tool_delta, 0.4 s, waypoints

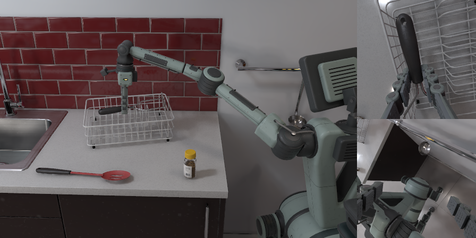R 803 407 1363, -54 84 6, 81 50 30, 116. L -218 611 1294, -8 100 -2, -18 0 98, 21. Camera 765, 0 45 89, 100 0 0

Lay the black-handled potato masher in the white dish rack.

R499501500500500500500 L496516506500500500479
